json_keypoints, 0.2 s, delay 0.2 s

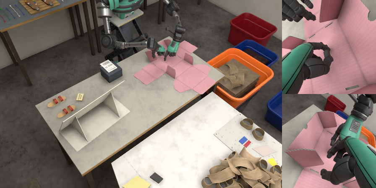R 460 -109 93, -14 1 -99, 2 100 0, 19, tips 15 23 124, 15 70 126, 6 45 82, -10 39 66, -21 39 60. L 483 33 23, -3 17 -99, -16 97 17, 0, tips 33 -78 95, 29 -107 122, 5 -40 64, -10 -38 58, -22 -38 54. Base. Camera 1417 -1198 1341, -47 45 -76, 69 72 1
{"right": {"points": [476.8, -109.6, 212.0, 459.2, -128.6, 93.2, 460.1, -89.3, 93.2], "thumb": [15.4, 23.3, 123.9], "index": [15.1, 70.4, 125.5], "middle": [5.9, 45.0, 82.1], "ring": [-9.7, 39.5, 65.7], "little": [-21.4, 39.3, 59.7]}, "left": {"points": [486.3, 12.9, 141.3, 481.1, 43.0, 24.9, 484.4, 23.6, 21.4], "thumb": [33.0, -78.1, 94.6], "index": [28.8, -106.9, 122.4], "middle": [5.4, -40.0, 64.0], "ring": [-10.0, -37.9, 58.4], "little": [-22.2, -37.9, 54.3]}, "base": [0.0, 0.0, 0.000]}

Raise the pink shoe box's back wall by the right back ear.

{"right": {"points": [513.7, -109.7, 242.7, 517.0, -128.8, 122.7, 517.6, -90.0, 122.8], "thumb": [15.3, 22.8, 124.2], "index": [15.0, 70.5, 125.2], "middle": [6.0, 43.8, 78.0], "ring": [-9.7, 40.4, 66.2], "little": [-20.7, 39.5, 59.0]}, "left": {"points": [486.6, 12.0, 131.0, 480.5, 46.8, 15.9, 483.7, 27.6, 11.6], "thumb": [32.8, -78.5, 94.3], "index": [27.2, -104.5, 123.2], "middle": [5.4, -40.0, 63.9], "ring": [-10.0, -37.5, 58.7], "little": [-22.0, -37.9, 54.2]}, "base": [0.1, 0.1, 0.000]}
